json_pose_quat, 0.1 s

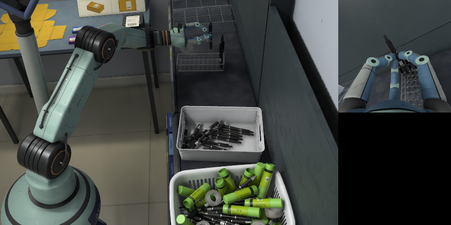R 512 562 169, 100 6 1, 4 -51 -86, 5, tips 0 -6 146, 15 10 147, -6 4 146. Base. Camera 436 -744 1012, -6 72 -69, 100 1 -8
{"arm": {"position": [0.512, 0.562, 0.169], "rotation": [0.371, -0.623, 0.329, -0.605], "gripper": 0.005, "thumb": [0.000, -0.006, 0.146], "index": [0.015, 0.010, 0.147], "middle": [-0.006, 0.004, 0.146]}, "base": [0.000, 0.000, 0.000]}

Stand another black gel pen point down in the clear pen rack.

{"arm": {"position": [0.506, 0.578, 0.156], "rotation": [0.446, -0.631, 0.249, -0.584], "gripper": 0.000, "thumb": [0.000, 0.002, 0.142], "index": [0.005, 0.003, 0.141], "middle": [0.003, -0.001, 0.140]}}
